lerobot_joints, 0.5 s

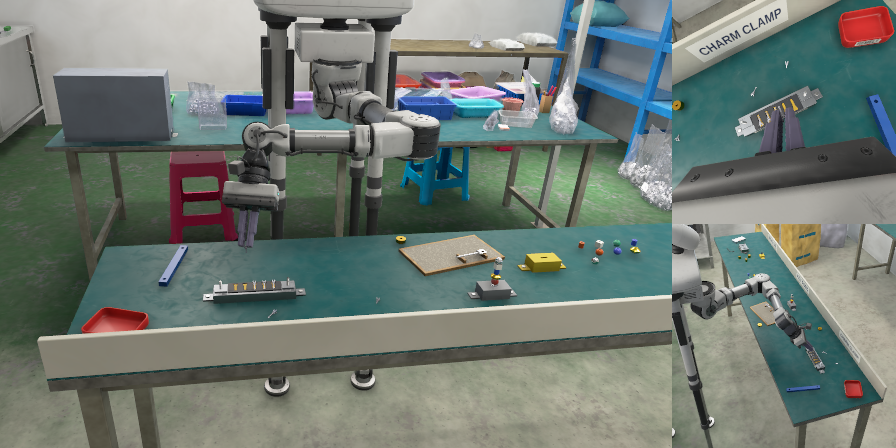R joints -29 89 91 123 130 84 -84, 717 -253 961, 61 -15 -78, -23 -97 1, 6. Torso joints 665. Base. Camera 1729 -234 1502, -88 15 -44, 15 99 4
{"j1.pos": -28.6, "j2.pos": 88.9, "j3.pos": 91.0, "j4.pos": 122.8, "j5.pos": 129.9, "j6.pos": 84.0, "j7.pos": -83.6, "grip.pos": 6, "t1.pos": 664.9, "forward.pos": 0.0, "left.pos": 0.0, "turn_left.pos": 0.0}

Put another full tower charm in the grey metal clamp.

{"j1.pos": -27.9, "j2.pos": 85.1, "j3.pos": 96.4, "j4.pos": 117.9, "j5.pos": 135.7, "j6.pos": 78.9, "j7.pos": -82.1, "grip.pos": 4, "t1.pos": 664.9, "forward.pos": 0.0, "left.pos": 0.0, "turn_left.pos": 0.0}
